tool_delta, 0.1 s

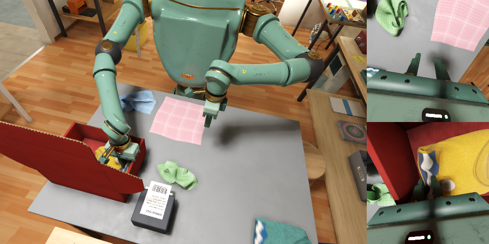R -174 734 351, 4 99 -16, -97 8 23, 20. L 130 582 473, -1 100 -1, 25 1 97, 36. Base. Camera 784, 5 79 62, 100 -6 0

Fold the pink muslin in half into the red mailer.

R501499496 L500500500500500500500
